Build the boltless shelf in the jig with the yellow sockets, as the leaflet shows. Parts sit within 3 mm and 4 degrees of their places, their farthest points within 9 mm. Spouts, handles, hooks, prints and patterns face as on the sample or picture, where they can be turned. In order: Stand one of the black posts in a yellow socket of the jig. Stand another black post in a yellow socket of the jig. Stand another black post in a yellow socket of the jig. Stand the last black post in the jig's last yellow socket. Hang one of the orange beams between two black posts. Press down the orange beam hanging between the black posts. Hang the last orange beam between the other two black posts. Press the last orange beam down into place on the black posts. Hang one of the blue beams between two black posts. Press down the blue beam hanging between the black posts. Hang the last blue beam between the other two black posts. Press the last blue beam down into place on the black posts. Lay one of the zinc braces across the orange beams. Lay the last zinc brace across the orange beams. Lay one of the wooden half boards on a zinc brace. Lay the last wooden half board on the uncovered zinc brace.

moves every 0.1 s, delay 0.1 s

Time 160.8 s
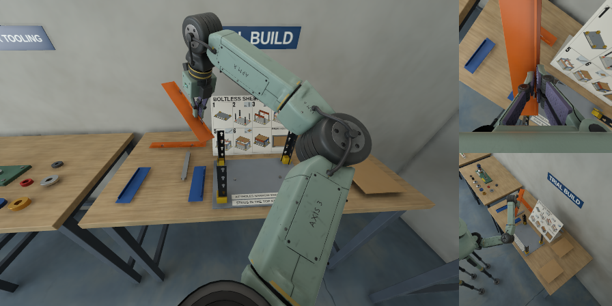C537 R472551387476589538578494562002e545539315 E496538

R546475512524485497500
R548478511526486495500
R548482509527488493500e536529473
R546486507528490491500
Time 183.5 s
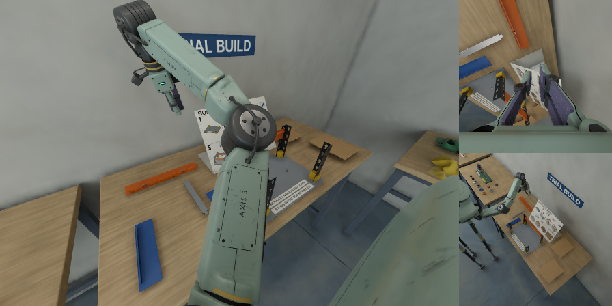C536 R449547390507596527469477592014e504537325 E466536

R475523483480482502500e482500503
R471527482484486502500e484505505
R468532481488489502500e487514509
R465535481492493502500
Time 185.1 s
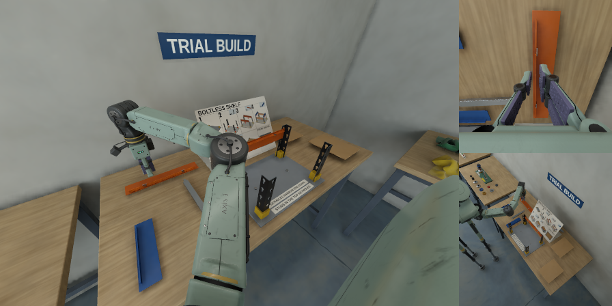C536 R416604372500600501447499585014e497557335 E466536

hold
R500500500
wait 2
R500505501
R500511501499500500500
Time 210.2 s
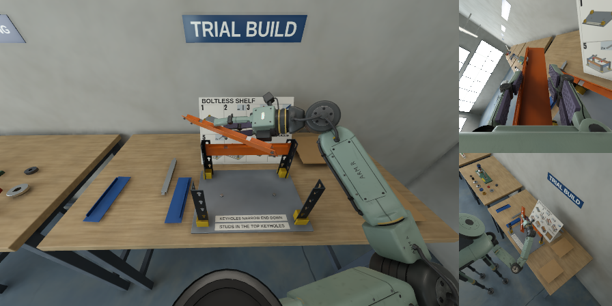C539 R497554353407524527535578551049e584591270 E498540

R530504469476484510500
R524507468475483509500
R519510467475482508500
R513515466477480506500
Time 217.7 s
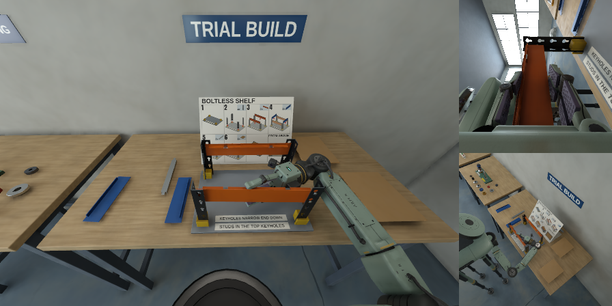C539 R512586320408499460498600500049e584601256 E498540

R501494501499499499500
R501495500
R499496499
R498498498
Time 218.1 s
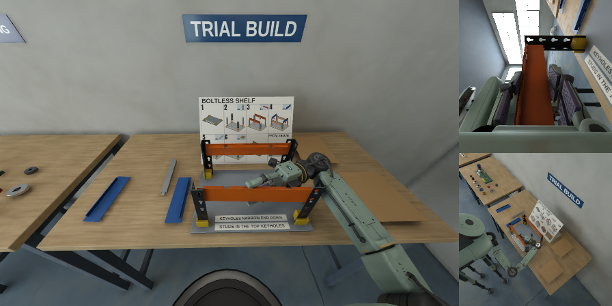C539 R513585320409498459498600500049e584601257 E498540

R499497494
R500497491499501499500
R500498489
R499498489
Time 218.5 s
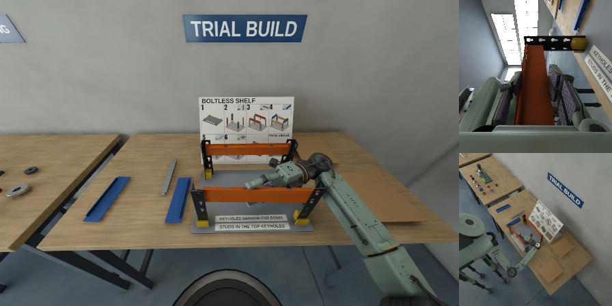C540 R513585318408499461499600500049e584600253 E498540

R499498488
R500498488
R500498488499497500500
hold
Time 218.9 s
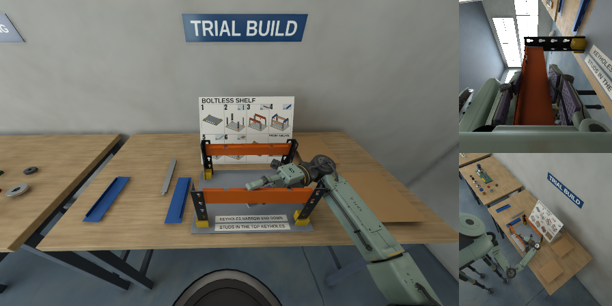C540 R513585317407499463499600500049e584601252 E498540

hold
R499500490
R499502492498496499500
R499505493
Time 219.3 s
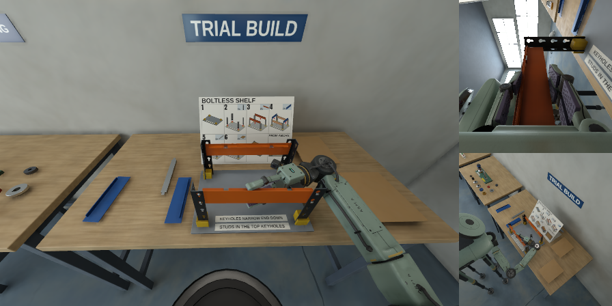C540 R513585318407499464499600501049e584601252 E498540

R499508495500497498500
R500510497501497498500
R501511499503498498500
R501513501
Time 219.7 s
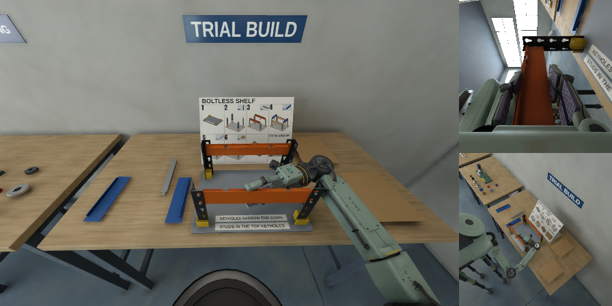C539 R512586318407500462500600500049e584601254 E498540

R501513503504498497500
R502514503
hold
hold
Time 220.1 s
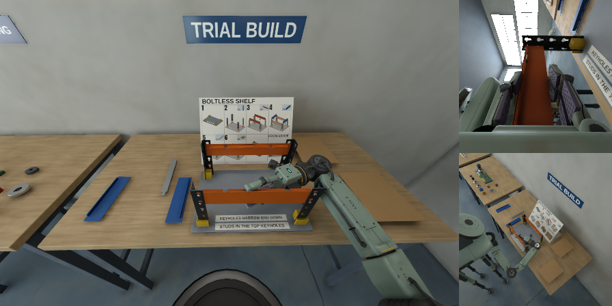C539 R512587319408500461499600502049e584602255 E498540

hold
R502509504501500497500
R502506505
R503504506500500498500
R503502507499500499500
R503501507
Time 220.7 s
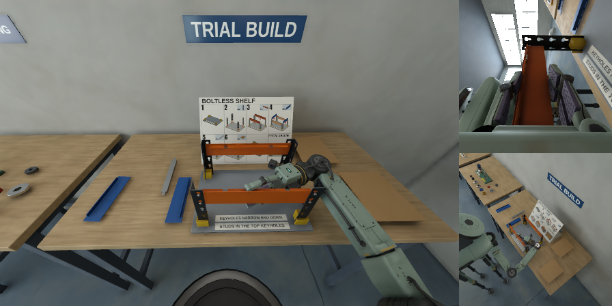C539 R512586319408499461499600501049e584602256 E498540

hold
hold
R502500505501501499517
hold
R501499503
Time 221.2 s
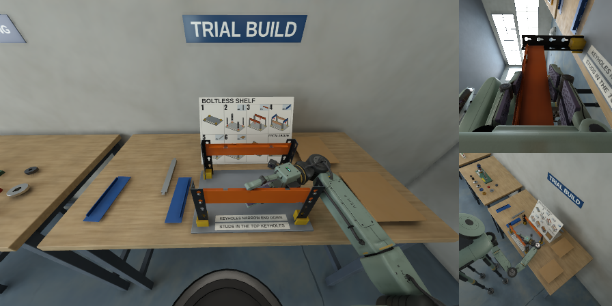C539 R513587320408499461499600500052e583602256 E498540

hold
hold
hold
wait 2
R500501503e501496501
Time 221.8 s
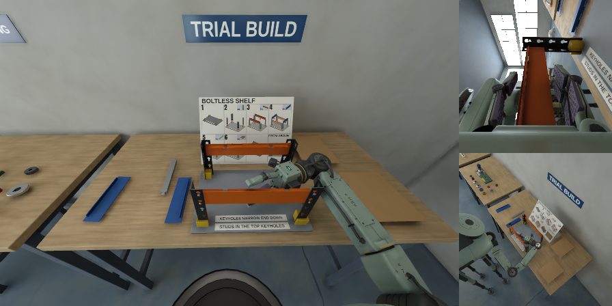C539 R513586320408500461500600501066e584601256 E498540

R500501506
R500500509
R499500511
R499499512
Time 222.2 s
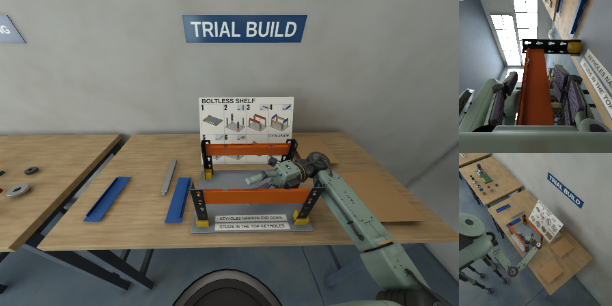C539 R513586323408500461500600501066e584600260 E498540

R500498512
R500494508
R500489505
R500481501
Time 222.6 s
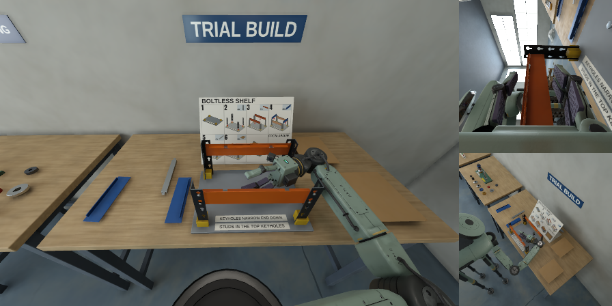C539 R513585327408500461500600501066e583598263 E498540

R500473500
R500468500
R499469500
R500476500e502486503
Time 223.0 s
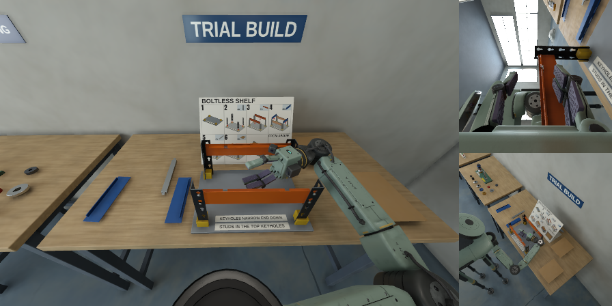C539 R513574327408500461500600501066e584593265 E498540

R500484500e502489500
R500492500
hold
hold
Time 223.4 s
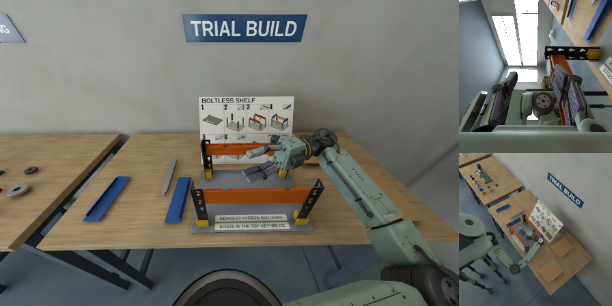C539 R512567327408500461500600501066e585589265 E498540

hold
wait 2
R500501500
hold
hold
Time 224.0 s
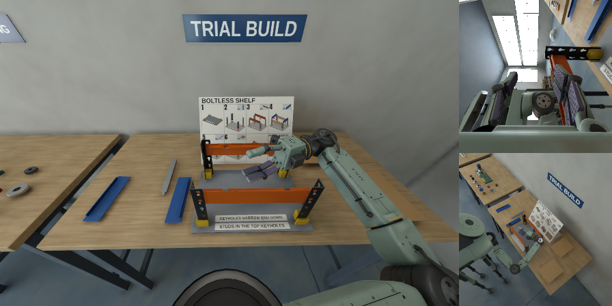C539 R512567327408500461500600501066e585589265 E498540

hold
R499499496501500497460
R496497490503499493460
R490494483507498486460
R484492479509496481460
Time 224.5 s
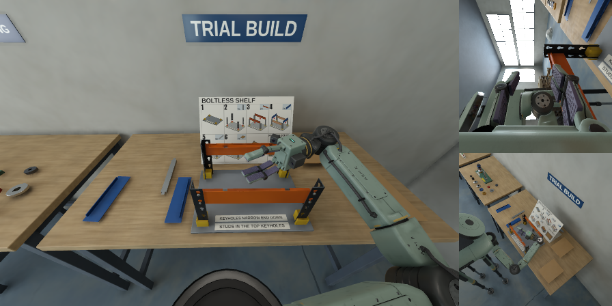C539 R511567325409507460506600503056e585587264 E498540

R475490478511495476460
R467490479512495475460e497445503
R460491482513495475466e493443508
R460495485512495479500e489450513
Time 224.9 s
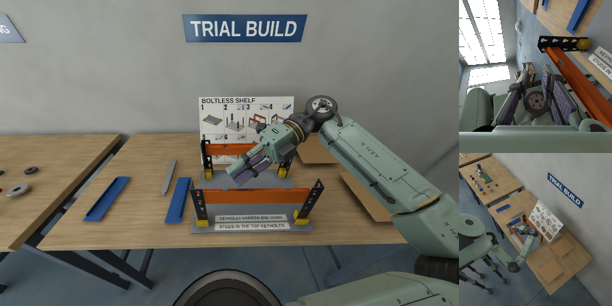C539 R500563316420543459538590520021e585569264 E498540

R467503490509496484500e490463511
R476511494506498490500
R487517497503499495500
R494519499501500498500
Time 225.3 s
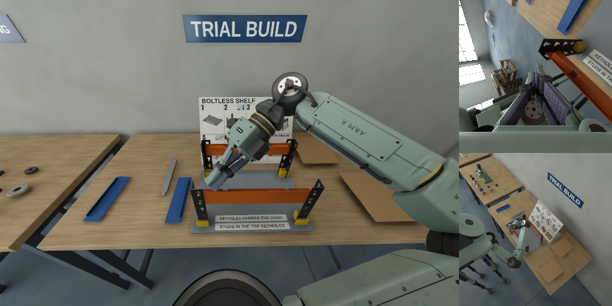C539 R487565312433564461555577533000e582553268 E498540

R499516500
R500510500
R500505500
hold
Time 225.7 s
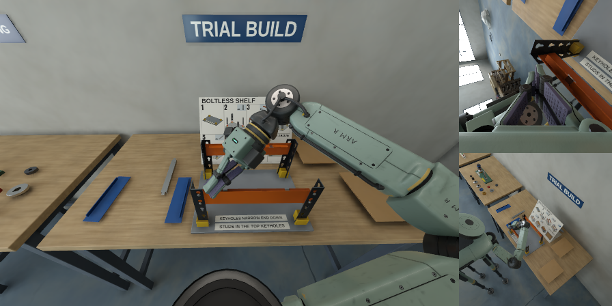C539 R487571312434564461555577533000e582555268 E498540

R500500500
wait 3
R499504500
R499509500
R499513500
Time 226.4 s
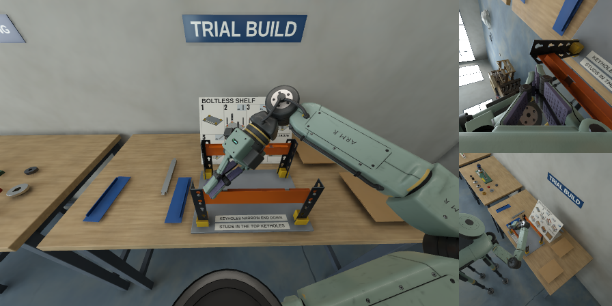C539 R486572312434564461555577533000e582556269 E498540

R500515500
R500515500
R500516500
R500517500
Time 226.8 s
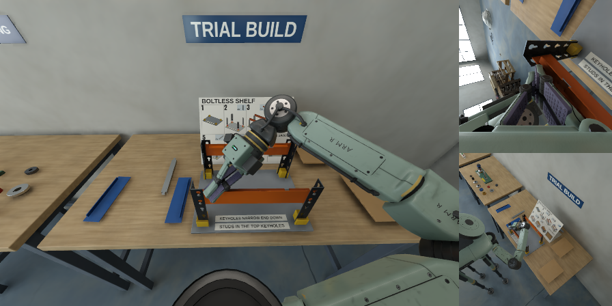C539 R486576313433564462554577533000e583558269 E498540

hold
hold
hold
R498510501
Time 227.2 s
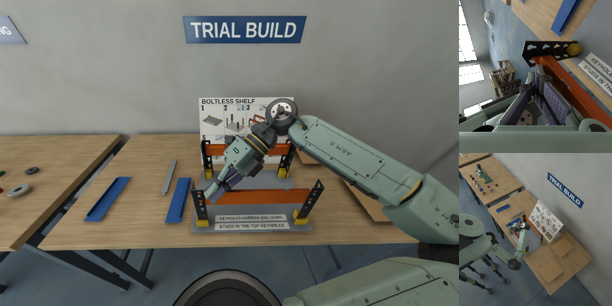C539 R486577312432563462553578533000e583560268 E498540

R498506501
R498500501
R498495501e497487501
R499491501e497488501
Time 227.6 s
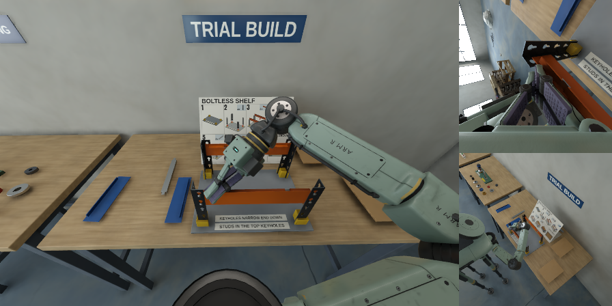C539 R486576312433563462554577533000e583559268 E498540

R500491500
R500495500
R500498500
hold
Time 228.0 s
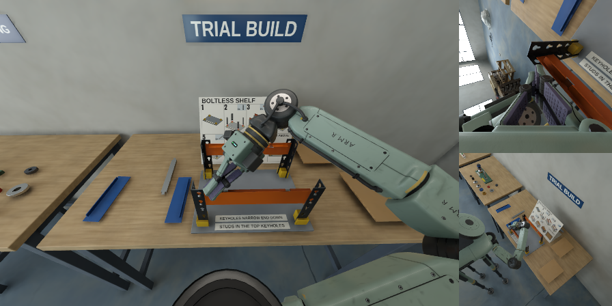C539 R486573312434564461555577533000e582556268 E498540

hold
R499495500500500499514
R497489501
R491484504501501497500
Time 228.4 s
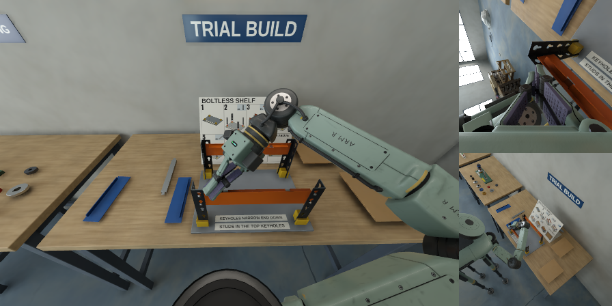C539 R486571312435565461556576533002e582554269 E498540

R485483507501502494500
R474487513502505488500e482467523
R464493519502507484500e476472539
R457502522503509480500e470477550
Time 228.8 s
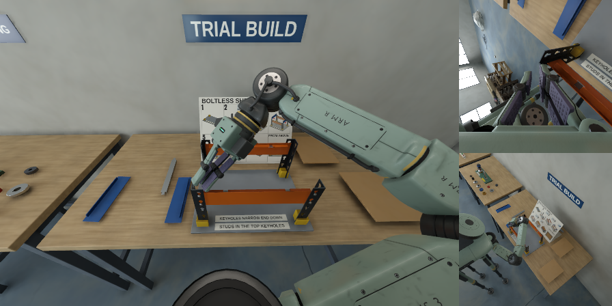C539 R478565316441573466566568531014e575542279 E498540

R456510525505511478500e464479553
R460521524507513476500e461480549
R467531522508515475500e460485544
R476541518509515476500e464493539
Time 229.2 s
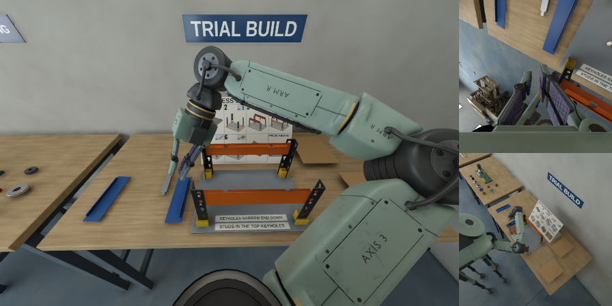C539 R461571326464591478588541522014e559534300 E498540

R485548514509514478500e468502536
R492552510509513480500e474513535
R498551508509511484500e479523533
R500547505507509488500e485531530
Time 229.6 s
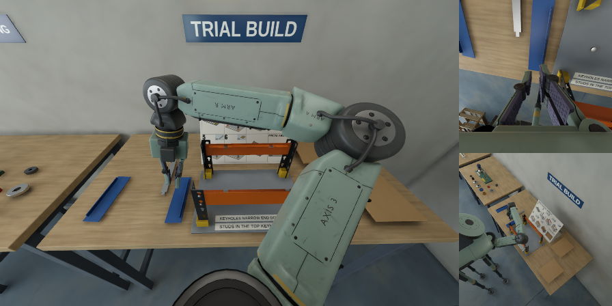C539 R455590332491599494599510507014e548539315 E498540

R501538503505506493500e492533523
R501527501503503496500e495523514
R500517500e498512507
R500507499
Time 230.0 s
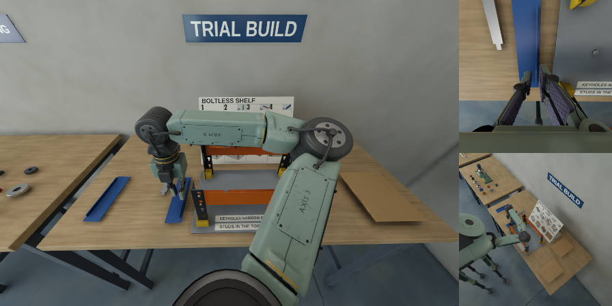C539 R456604333500600500600500500014e545548321 E498540

hold
hold
R500500500
R500501500
R500506500
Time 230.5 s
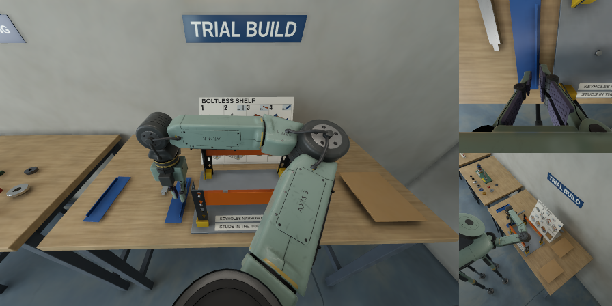C539 R455606332500600500600500500014e545549322 E498540

R500511500
R500517500
R500520501
R500521500
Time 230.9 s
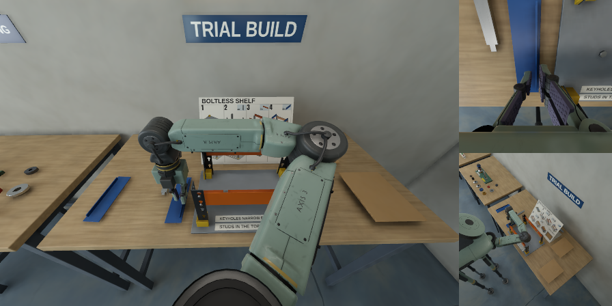C539 R455610333500600500600500500014e545550322 E498540

R499517500
R500512500
R500508500500500499500
hold
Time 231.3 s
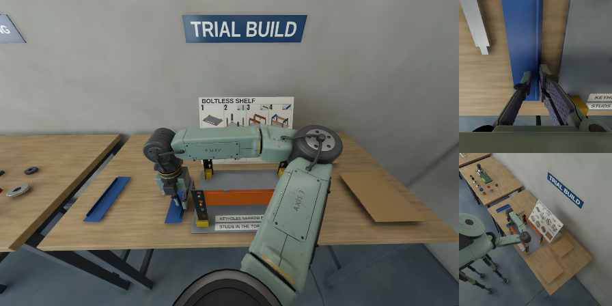C539 R455617333500600500600500501014e545553323 E498540

hold
hold
R501502500500500500493
R500502500500500500493
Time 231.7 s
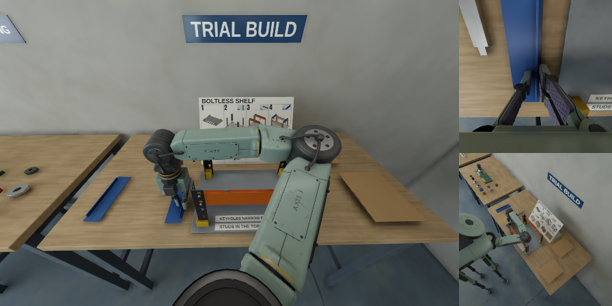C539 R455617333501600500600499501014e545553324 E498540

R500502500500500500493
R500502500500500500495
R500501500500500500494
hold
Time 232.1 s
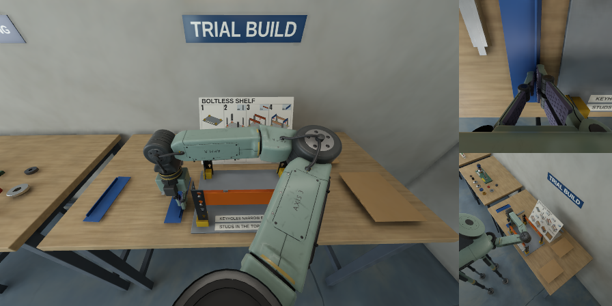C539 R455617333501600500600499501003e545553323 E498540

hold
hold
hold
hold
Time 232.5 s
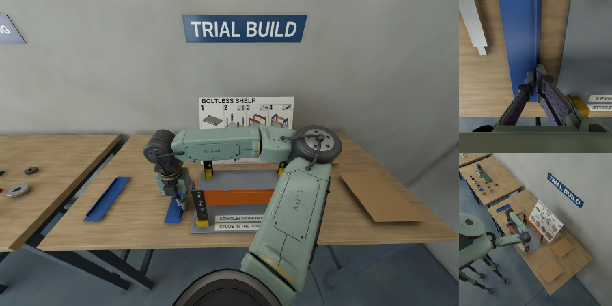C539 R455618333501600500600499500002e545553323 E498540

R500498500
R500494500
R500484500
R499475501500501501500
R498468502500504502500
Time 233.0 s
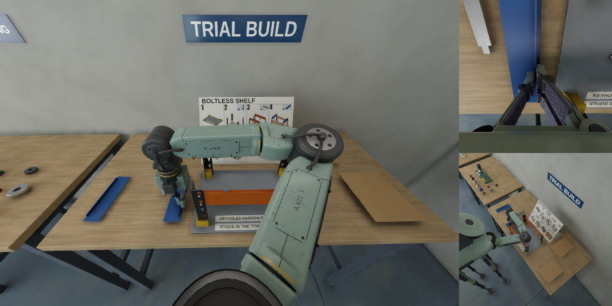C539 R455612333500600500600500500002e545551322 E498540

R496464503499507503500
R492463505499513506500
R488464508498520509500e504493494
R486465510497525512500
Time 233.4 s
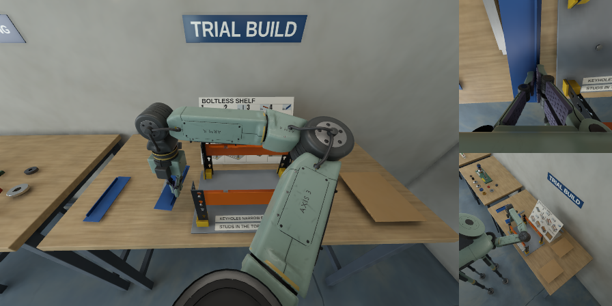C539 R453599334494600499599506486002e545547320 E498540

R485466511496527513500
R485466511495528514500
R484466510493528514500
R485467510491528514500e505498495
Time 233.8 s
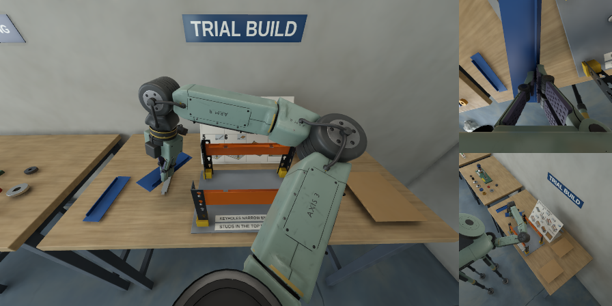C539 R447584339475597499584521449002e547543317 E498540

R486468510490527514500e503510503
R487469510490526514500e504512503
R487470509488526513500e505505499
R488472508487525513500
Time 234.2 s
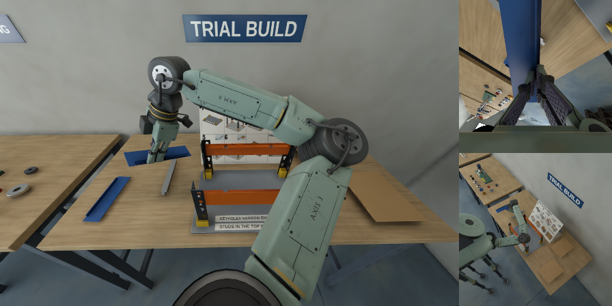C539 R441571343456590499553525419002e549545317 E498540

R489472508485524514500
R491474508484524514500
R492476506483523513500
R492478505482522513500e509494489
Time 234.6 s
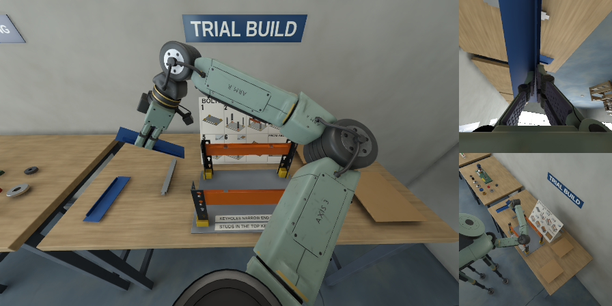C539 R436559346437578498513509401002e552545314 E498540

R493479505480522514500
R495482505479520514500
R496484504479519513500
R497486502478517513500e512486479
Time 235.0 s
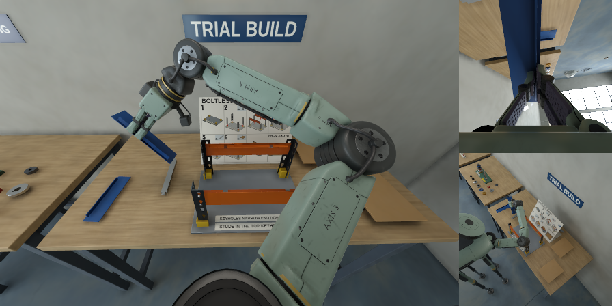C539 R434552348424565498488483402002e555544311 E498540

R499487501477517513500e512471468
R501489502476516513500e509470467
R502491502475515513500e507477472
R503494502474513513500e506486478
